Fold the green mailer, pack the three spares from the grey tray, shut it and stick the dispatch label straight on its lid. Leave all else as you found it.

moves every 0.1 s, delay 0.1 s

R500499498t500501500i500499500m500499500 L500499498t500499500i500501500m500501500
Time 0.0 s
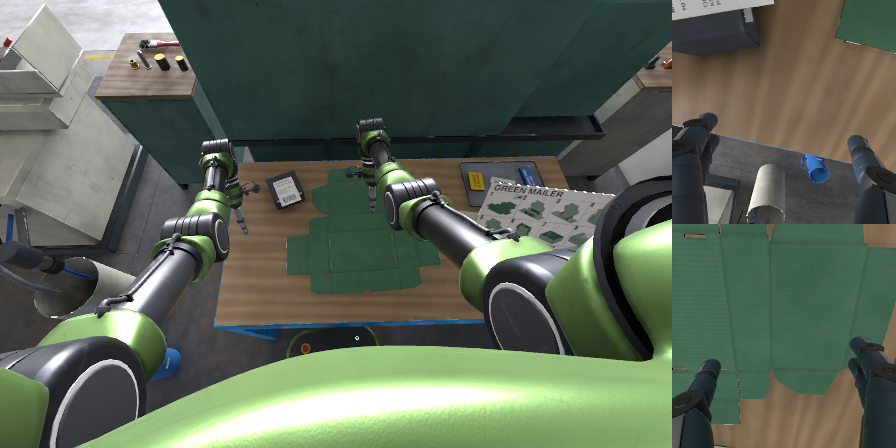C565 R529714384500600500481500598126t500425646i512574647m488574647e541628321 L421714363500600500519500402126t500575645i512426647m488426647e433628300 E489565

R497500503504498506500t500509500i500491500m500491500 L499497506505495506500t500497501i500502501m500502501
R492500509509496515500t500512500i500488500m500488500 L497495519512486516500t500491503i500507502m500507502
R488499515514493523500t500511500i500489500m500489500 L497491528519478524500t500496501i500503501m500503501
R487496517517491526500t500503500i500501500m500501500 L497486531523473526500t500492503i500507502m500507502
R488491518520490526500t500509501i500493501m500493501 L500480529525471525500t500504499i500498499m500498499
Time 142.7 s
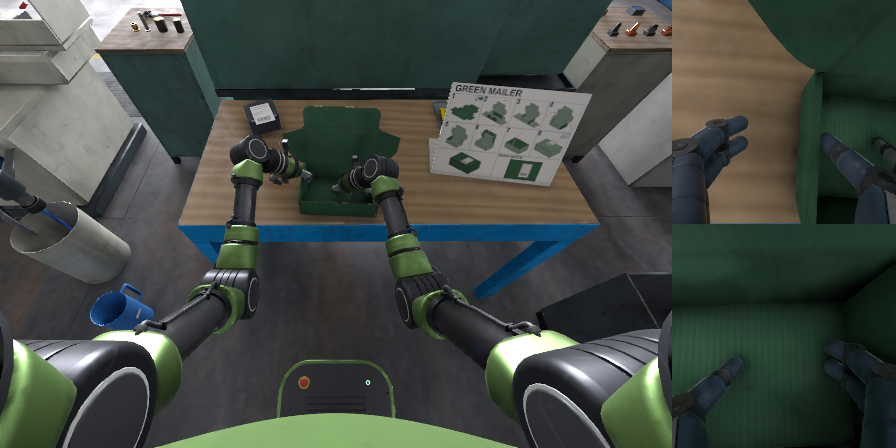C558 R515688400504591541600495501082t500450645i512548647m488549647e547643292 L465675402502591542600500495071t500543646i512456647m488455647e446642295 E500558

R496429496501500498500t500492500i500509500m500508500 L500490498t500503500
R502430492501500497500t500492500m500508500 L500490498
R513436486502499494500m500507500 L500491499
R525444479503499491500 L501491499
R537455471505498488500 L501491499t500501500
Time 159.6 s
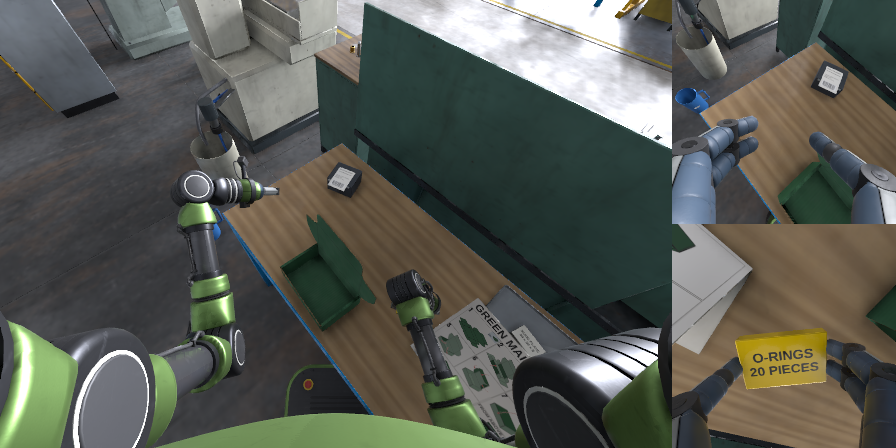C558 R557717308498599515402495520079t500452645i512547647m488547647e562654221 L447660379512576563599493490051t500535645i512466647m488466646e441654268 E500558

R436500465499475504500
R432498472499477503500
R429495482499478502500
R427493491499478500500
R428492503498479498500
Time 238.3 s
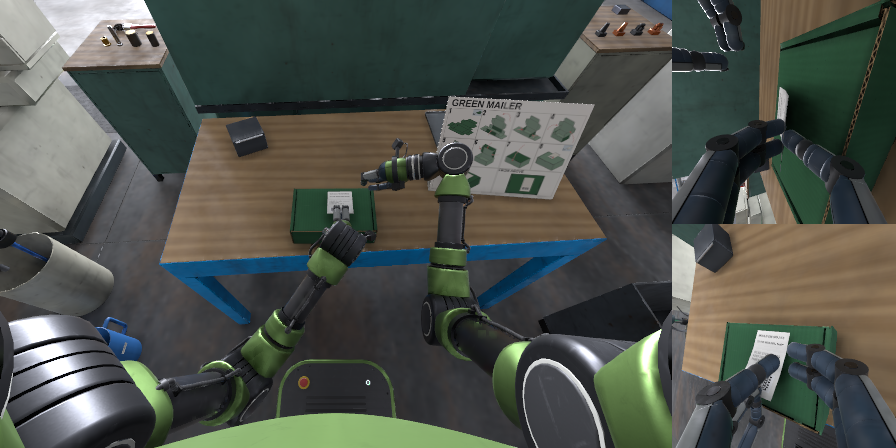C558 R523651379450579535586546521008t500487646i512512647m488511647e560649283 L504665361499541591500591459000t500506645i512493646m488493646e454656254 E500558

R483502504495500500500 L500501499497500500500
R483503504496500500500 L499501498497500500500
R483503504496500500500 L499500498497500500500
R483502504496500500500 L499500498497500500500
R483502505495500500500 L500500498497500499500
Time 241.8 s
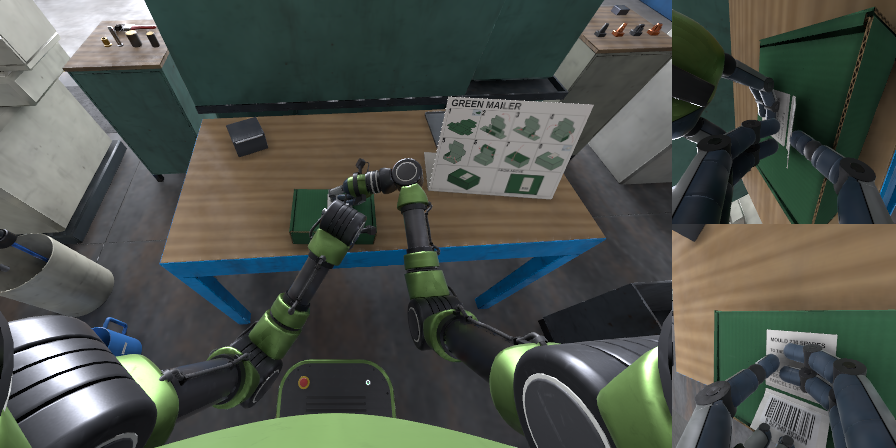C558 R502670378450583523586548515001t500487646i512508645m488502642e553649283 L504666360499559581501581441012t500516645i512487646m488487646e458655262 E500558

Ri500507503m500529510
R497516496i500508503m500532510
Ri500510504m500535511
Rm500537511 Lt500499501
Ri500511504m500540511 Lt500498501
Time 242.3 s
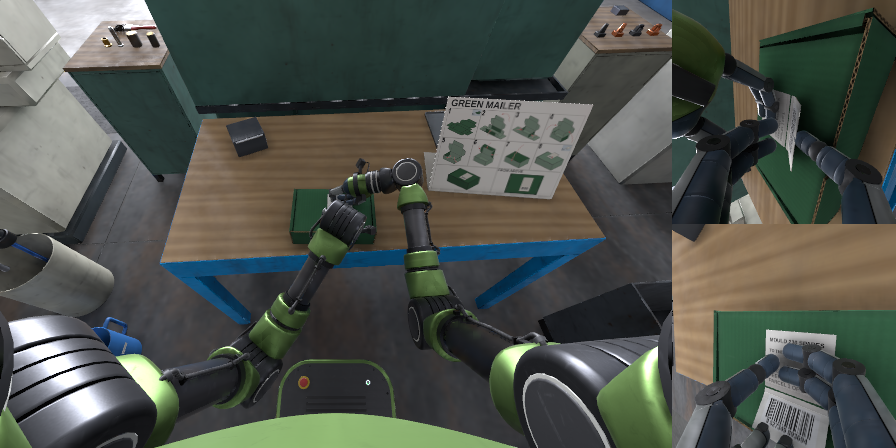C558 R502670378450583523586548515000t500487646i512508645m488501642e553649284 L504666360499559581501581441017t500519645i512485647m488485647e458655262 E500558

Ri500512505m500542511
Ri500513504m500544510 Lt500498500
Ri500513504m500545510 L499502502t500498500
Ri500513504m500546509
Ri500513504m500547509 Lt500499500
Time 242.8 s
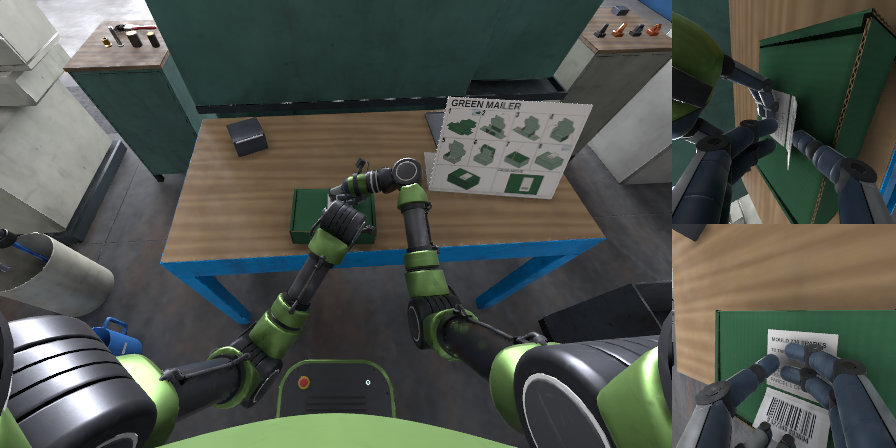C558 R502670378449583523586548515002t500487646i512509646m488503643e553649284 L504666360499559581501581441014t500517646i512485647m488485647e458655262 E500558

Ri500513504m500547509 L499501502
Ri500513504m500548508
Ri500513504m500549508 Lt500501500
Ri500514504m500550508
Rm500551507 L499500500t500502500
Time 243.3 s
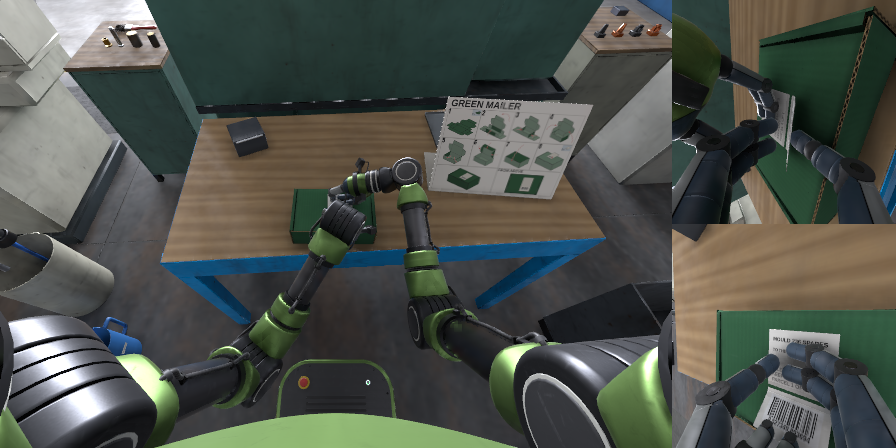C558 R502670378449583523586548515004t500487646i512511646m488505643e553649284 L504667361499559581501581441012t500515645i512485647m488485647e458655263 E500558

Rm500551507 L499500499
Rm500552507 L499500497
L500500496
L500499495
Ri500513504 L500498494
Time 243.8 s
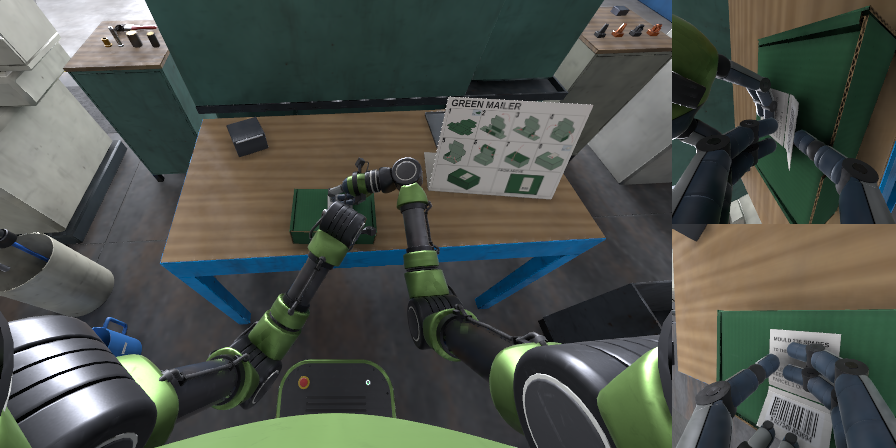C558 R502669378449583523586548515004t500487646i512512647m488505643e553649284 L504667360499559581501581441016t500518646i512485647m488485647e458655262 E500558

L500498493t500498499
L500498492t500497499
L500497491t500496499
Ri500514504 L500497490t500495498
L500497490
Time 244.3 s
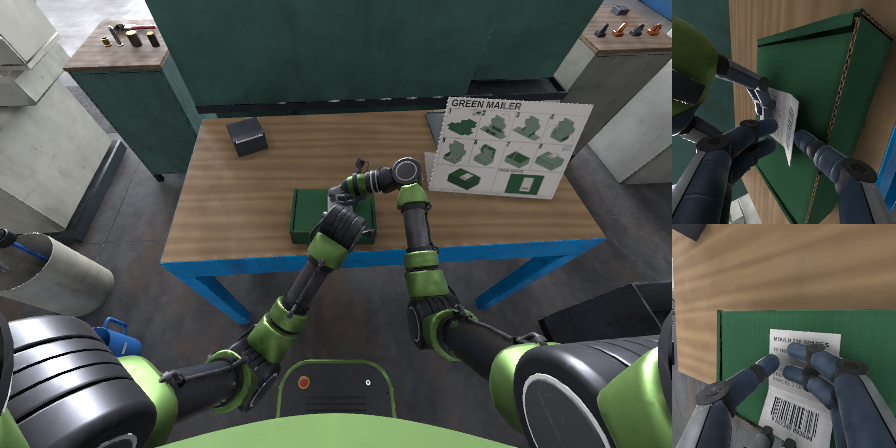C558 R502669378449583523586548515004t500487646i512512646m488505643e553649284 L504667358499558581501581442016t500519647i512485647m488485647e457655260 E500558

L500498491t500498499
L501500496t500501500
hold
hold
L500500501
hold
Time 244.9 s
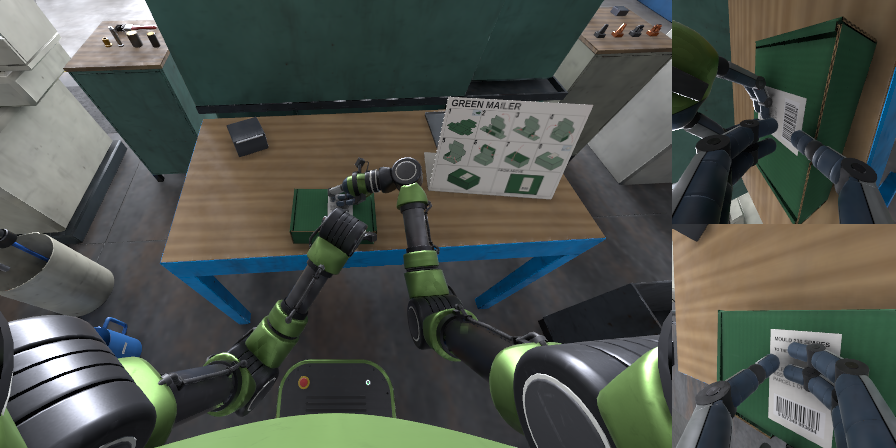C558 R502669378449583523586548515005t500487646i512512647m488506644e553649284 L504666355499559581501581441013t500516645i512485647m488485647e457655259 E500558

hold
Ri500512503
hold
L501501502
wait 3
R500514497 L499499491501500500500t500502501i500498500m500498500
R500509497 L497497481503501500500t500504501i500496500m500496500
R501507497 L490499478t500512500i500488500m500488500
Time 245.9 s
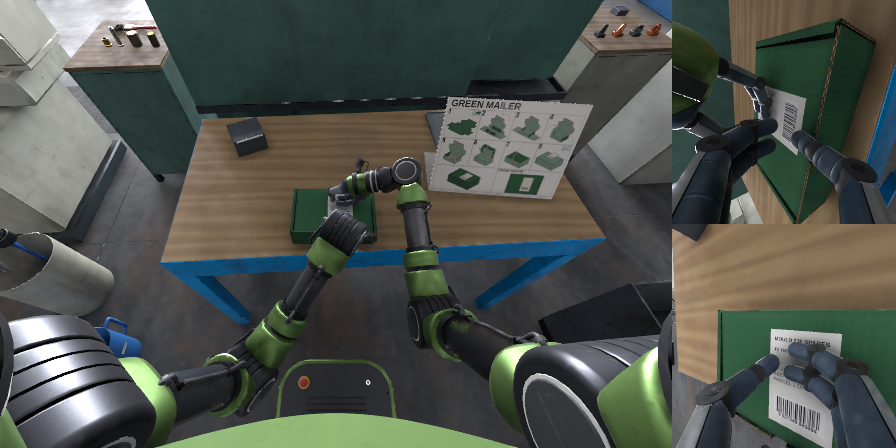C558 R502669378449583523586548515006t500487646i512513647m488507644e553649284 L504666354499558581501581442015t500517646i512485647m488485647e457655259 E500558

R501507497i500510503m500549506 L482501481501501500500t500519500i500481500m500481500
R502508498i500508502 L474503486499501500500
R503509498i500505502 L469505489498500500500
Ri500503501 L467506491497500500500
Ri500502501m500544504 L466507491497500500500
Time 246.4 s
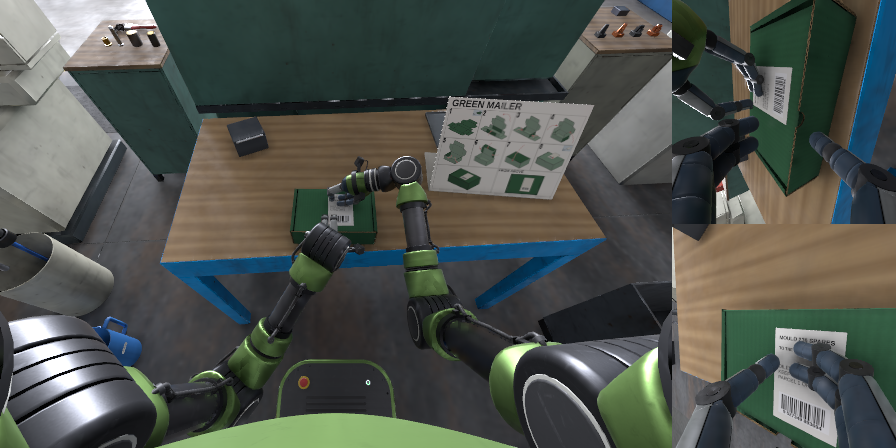C558 R502668378449583522586548515011t500487646i512518649m488512646e553649284 L495666347500558582500582442052t500536646i512466647m488466647e450657250 E500558

Ri500500501m500543504 L466507492497500500500
Ri500499500 L468508495497500501500
Ri500498499 L476517508
Ri500497499m500542504 L485524521
Ri500496499 L493521521
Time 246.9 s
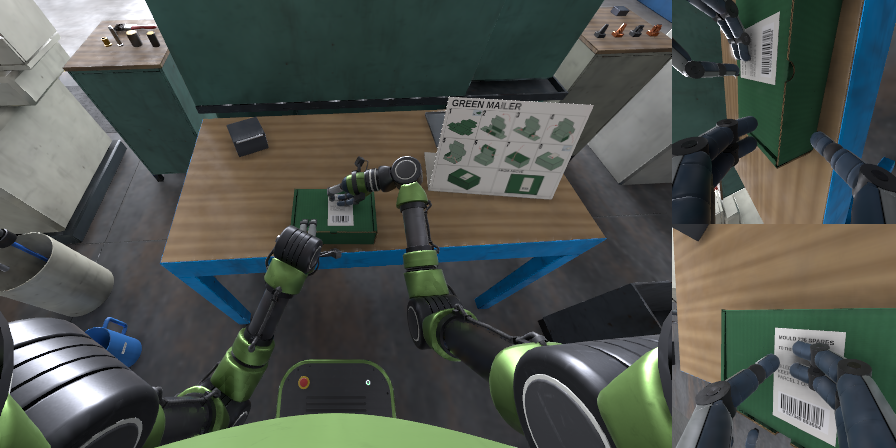C558 R502668378449583523586548515011t500487646i512517648m488513646e553649284 L483671346501561579500579439054t500536646i512465647m488465647e445657243 E500558

Ri500496499m500541505 L498512513
Ri500497499
Ri500498499m500541505
Rm500540505
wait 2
Rm500539505
L502500499
hold
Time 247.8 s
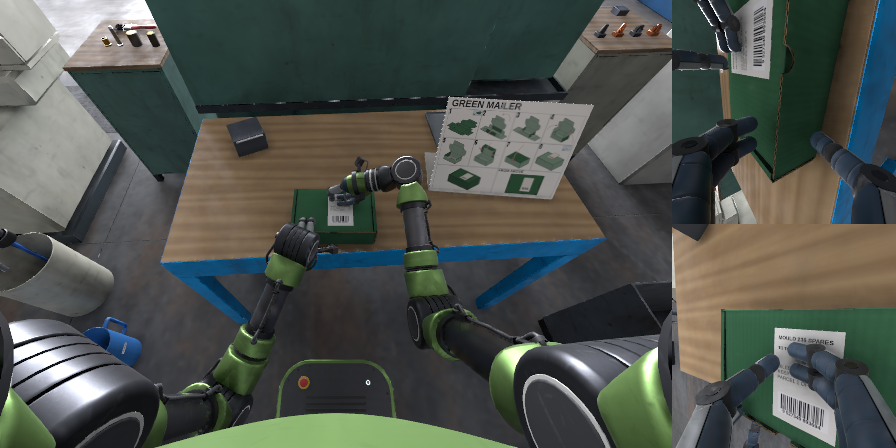C558 R502668378449583522586548514008t500487646i512512647m488512646e553649284 L481675350500561579500579439054t500536646i512465647m488465647e446657244 E500558

Rm500538506
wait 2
Rm500538505 L503509499500498500500
R502510500m500538505 L504517499500497500500
R498508507 L504517499
R494507512
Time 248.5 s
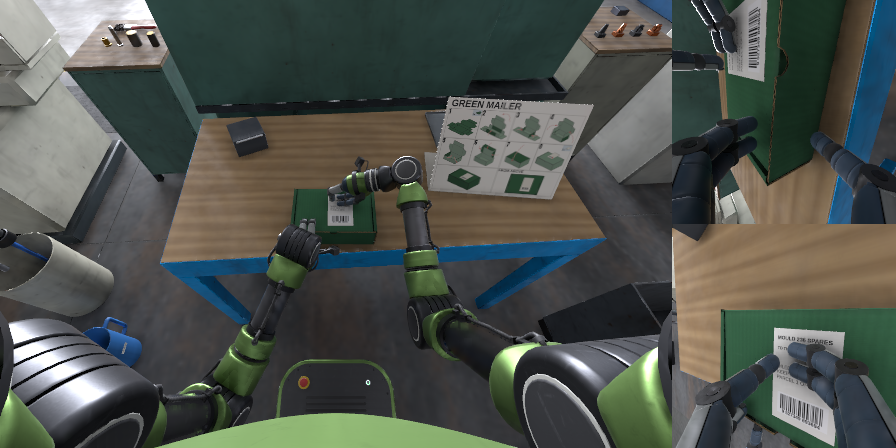C558 R502668378450583522586548514008t500487646i512512647m488512646e553649284 L482676350499561579500579439054t500536646i512465647m488465647e446657244 E500558

R493507502
R495509486500499500500
R498510471m500533505 Lm500503500
R499512461m500530505 L500502500i500503500
R500512457m500529505 L500502499499500500500m500504500
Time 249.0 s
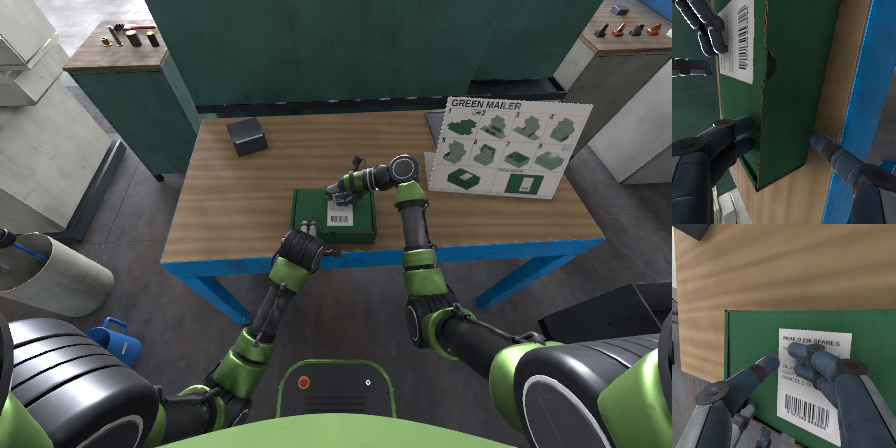C558 R500667376450583522586548515011t500487646i512512647m488517647e553649283 L482679350498561579502579439056t500536646i512463647m488463647e445657243 E500558

R498512458m500528505 Li500504500
R491511469m500527505 Li500504499
R485511483m500525505 Li500505499m500505499
R485511502m500524505
R489511517m500523505 Li500506499m500506499
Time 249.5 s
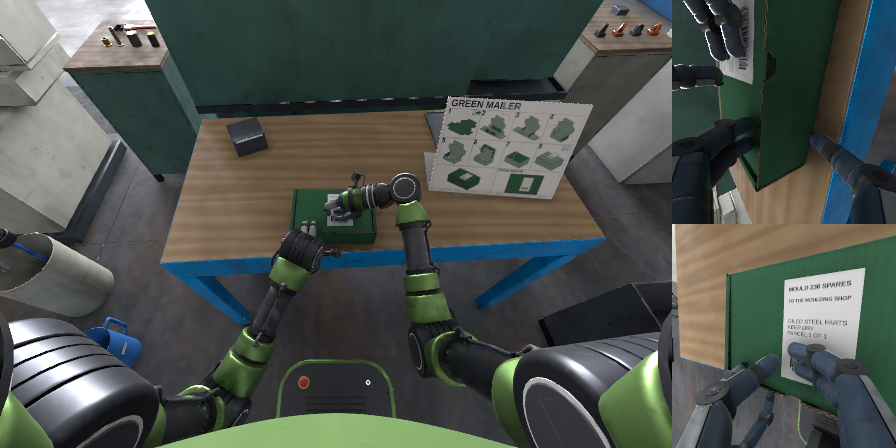C558 R498668364450583523586548515011t500487646i512512647m488518648e553653272 L482679350498561579502579439056t500536646i512463646m488463647e445657244 E500558

R492510529m500521506
R495509535m500522506
R497508537m500523506 Li500506500m500506500
R499507537 L499502500
R499507537 Li500507500m500507500
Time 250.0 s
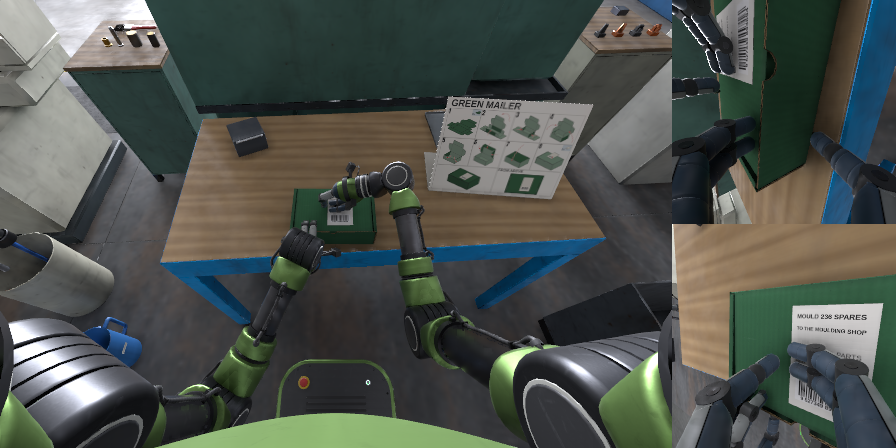C558 R495668373449584521586548515008t500487646i512512647m488512647e551650282 L482679350498561579502579439055t500536646i512464646m488463646e445657244 E500558

R501506536 Lm500507499
R508507527
R517507515 Lm500507499
R523507506m500528505
R526507500
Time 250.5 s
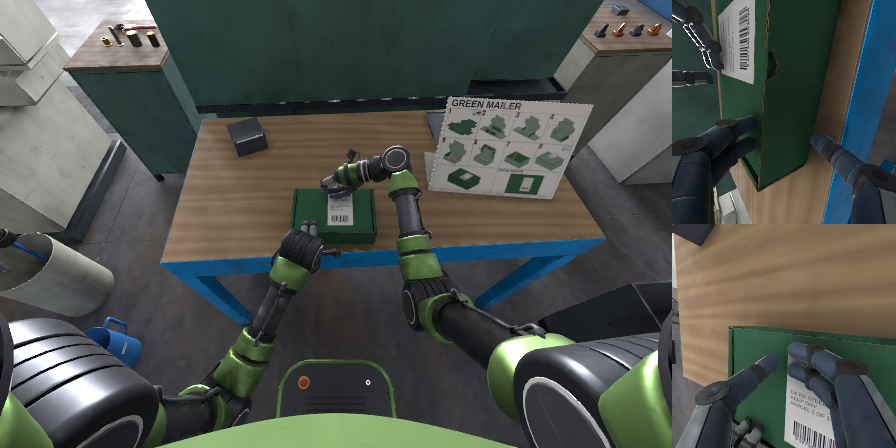C558 R496668385449584521586549515007t500487646i512512647m488510647e551645292 L482679350498561579502579439054t500536646i512465647m488465647e445657244 E500558

R520507489
R512507477m500530505
R506507467500500499500m500530505
R503508462m500530505
R502509461
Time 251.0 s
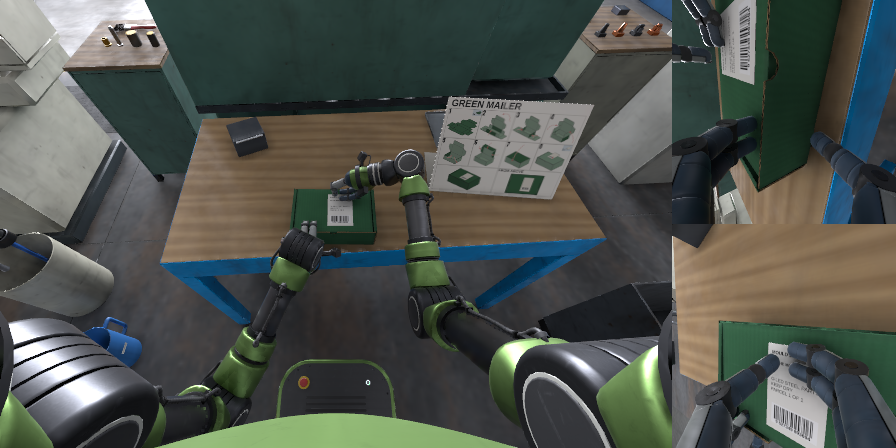C558 R504668381449583522586548515008t500487646i512512647m488512647e554647287 L482679350498561580502580439054t500536646i512465646m488465646e445657243 E500558

R501510462
R500510461m500526504
R501510463
R508509472m500525505
R514509485m500525505
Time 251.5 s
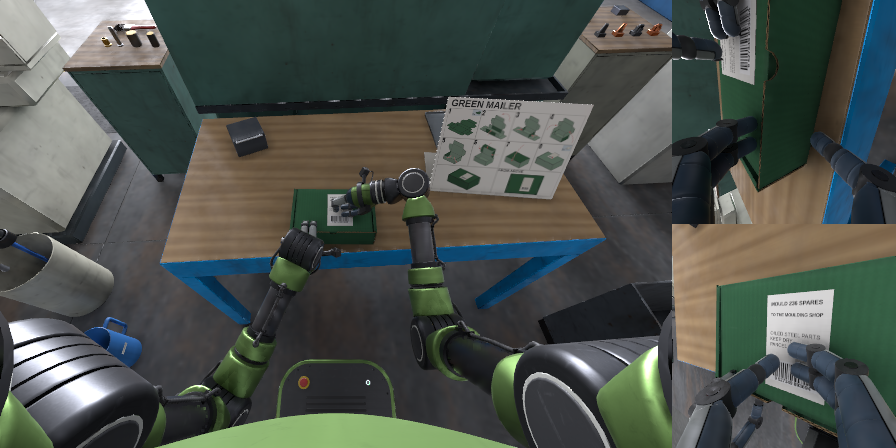C558 R505668366450583523586548515009t500487646i512512647m488514647e554653274 L482679350498561580502580439054t500536646i512465646m488465646e445657243 E500558

R514508503
R509507519m500525505
R505506530m500527506
R502506536
R500506537
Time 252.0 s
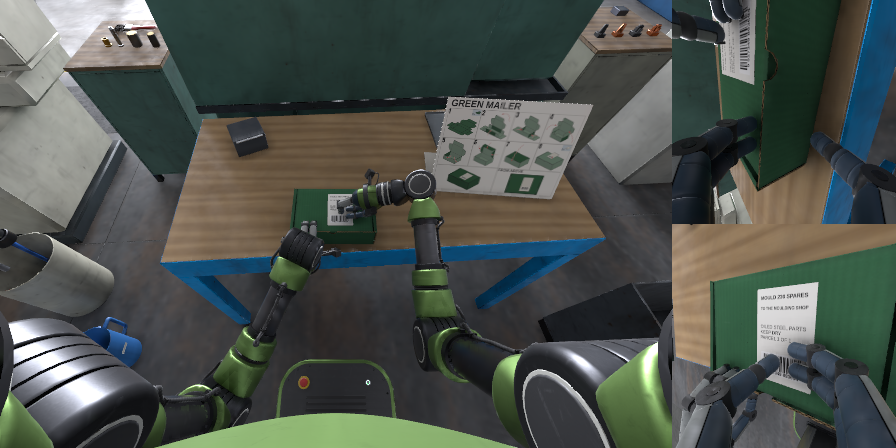C558 R508669368449584521586548515008t500487646i512512647m488511646e555652276 L482679350498561580502580439054t500536646i512465647m488465646e445657244 E500558

R499506537
R499506537m500527506
R500505536
R500499527
R500493515m500527506 Lm500506500
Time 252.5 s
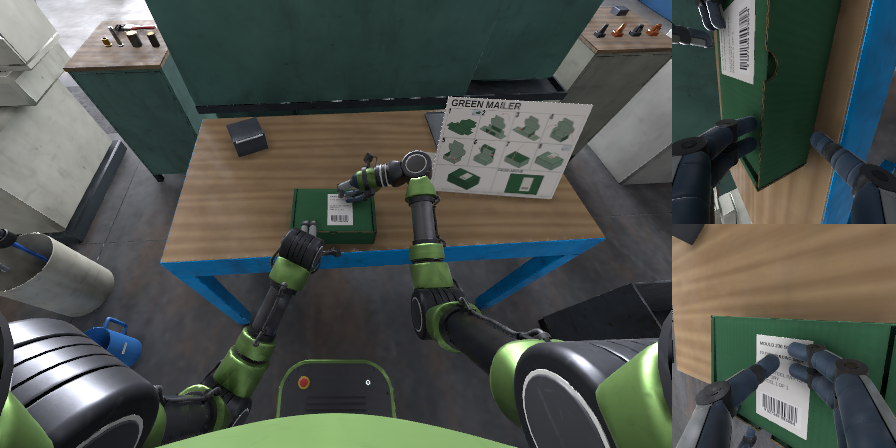C558 R508668382450584521586548515008t500487646i512512647m488512646e555647289 L482679350498561579502579439054t500536646i512465647m488465647e445657244 E500558

R500487506
R500484501m500522504
R500488500m500515502
Rm500506501
Rm500488498
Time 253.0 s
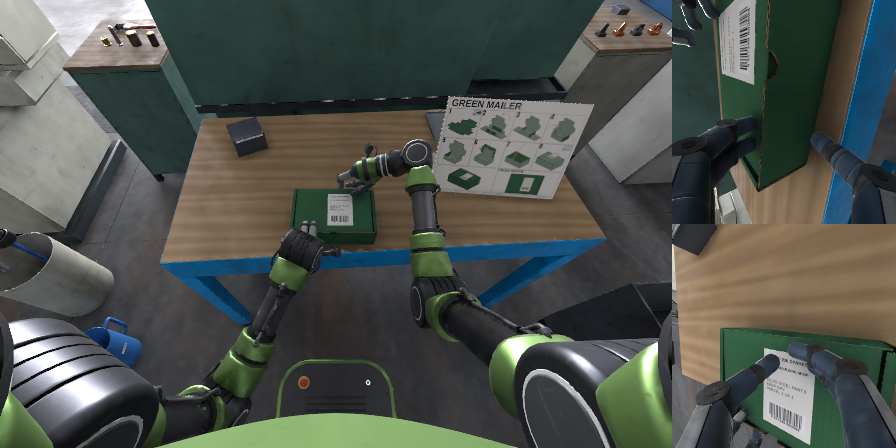C558 R508663386450584521586548515019t500487646i512512647m488534652e555644292 L482679350498561580502580439054t500536646i512465647m488465647e445657243 E500558

R500498499m500479496
Rm500480495
R500499499m500487496
L499497498
L499485496499501500500
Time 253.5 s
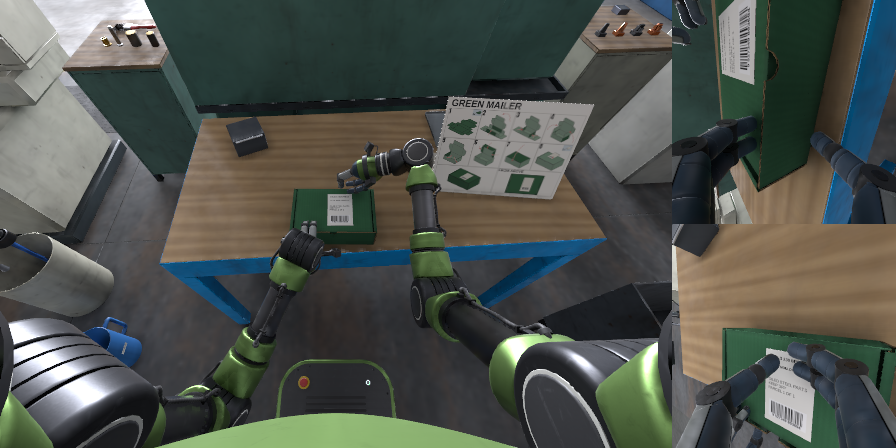C558 R508663385450584522586548515009t500487646i512512647m488515648e555644292 L482679349498561580502580439054t500536646i512465647m488465647e445657243 E500558

R503498495501500500500t500492500i500508500m500507500 L495475494500502500500t500503500i500502500m500502500
R510495488503501499500t500483500i500516500m500516500 L490469491502502500500i500497500m500497500
R520491477507501498500t500476500i500524500m500524500 L483471488504501500500i500494500m500494500
R530488467510502498500t500481500i500520500 L476475485506500500500i500494500m500494500
R536485460512502497500 L471478483507500500500
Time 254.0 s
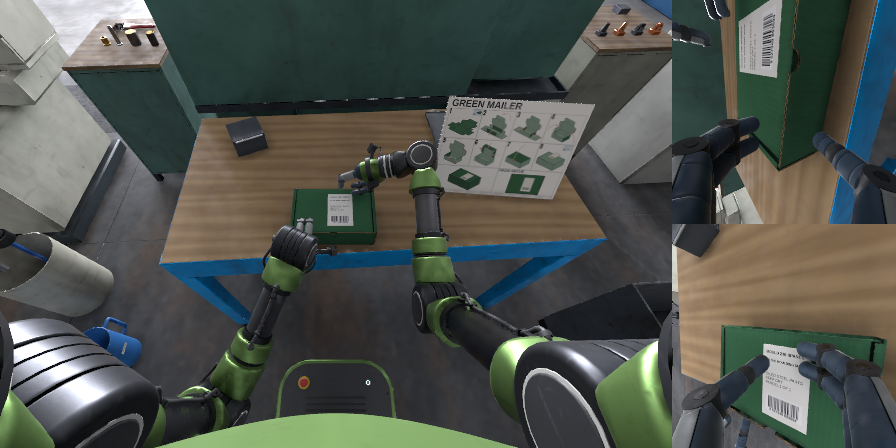C558 R511661382451583524587547516036t500472646i512525647m488526647e556646288 L480670347500560580500580440055t500539646i512466647m488466647e445657241 E500558

R539484457513502497500 L469479483508500500500
R540483456513502497500 L468480483509500500500
R541484456513502497500m500501500 L468480483509500500500
R541484455513502497500 L467481483509500500500
R541484455513501497500 L467480483509499501500
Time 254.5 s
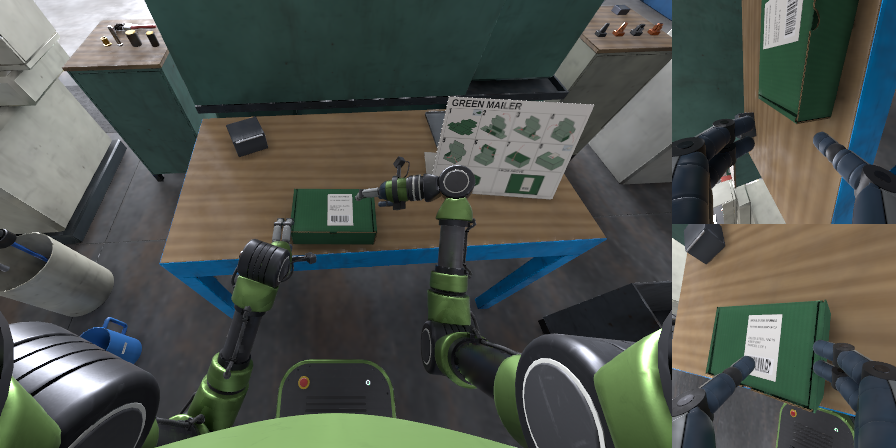C558 R526656368454580539589541520059t500462646i512538647m488537647e559654269 L468662341500552586500586448059t500539646i512462646m488463647e440655228 E500558

R533486463511501497500 L473484485508499501500
R521491477 L484489490
hold
hold
L499500500
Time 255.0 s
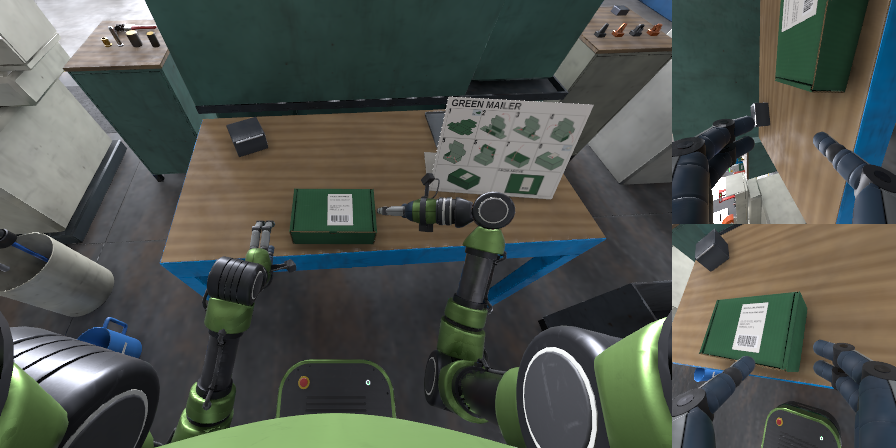C558 R539650354458574552591534525059t500461646i512538647m488538647e559656257 L458655336500542591500591458059t500539646i512462646m488463647e439652218 E500558

hold
hold
hold
L499500498
R500499498
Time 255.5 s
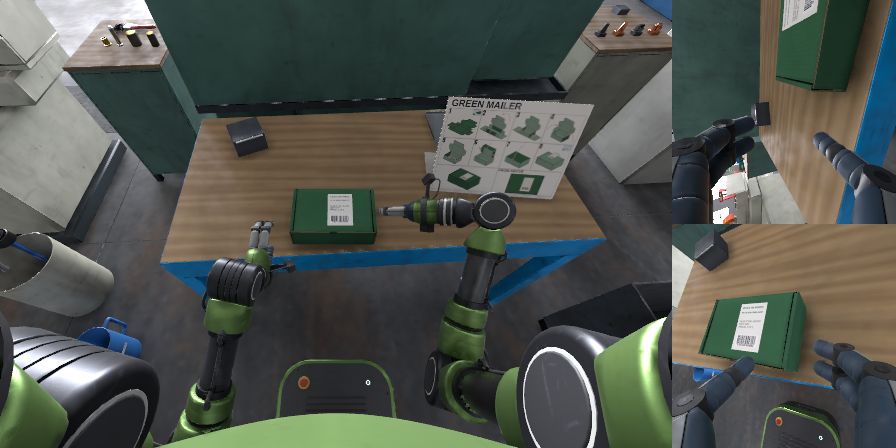C558 R540650354458574552591534525059t500461646i512538647m488538647e559656256 L458655336499542591500591458059t500539646i512462646m488463647e439652217 E500558

L499500498
hold
hold
hold
R500500499
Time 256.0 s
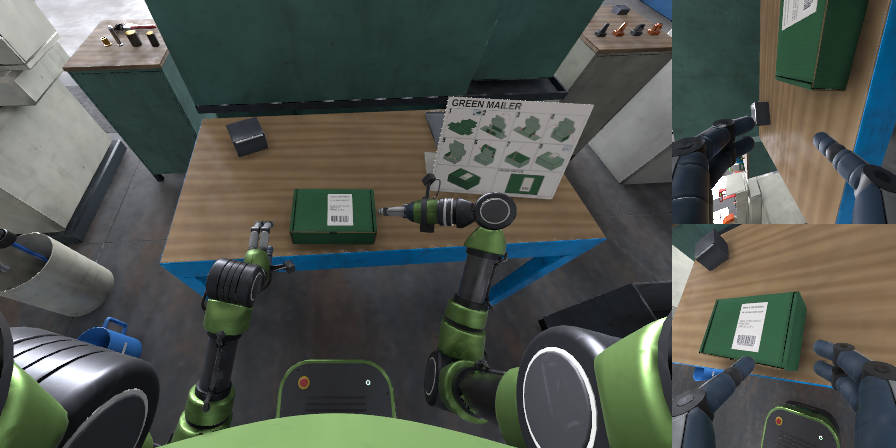C558 R540650353458574552591534525059t500461646i512538647m488538647e559656256 L457655336499542591500591458059t500539646i512462646m488463647e439652216 E500558

hold
hold
hold
hold
hold
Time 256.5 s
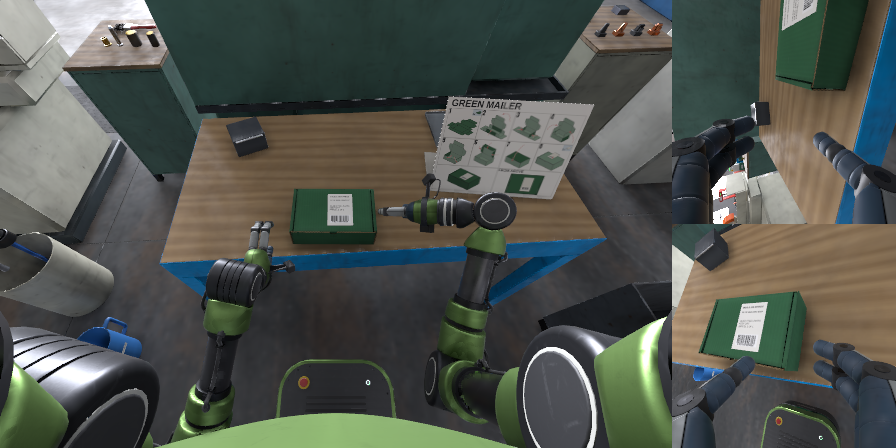C558 R540650354458574552591534525059t500461646i512538647m488538647e559656256 L457655336499542591500591458059t500539646i512462646m488463647e439652216 E500558

done
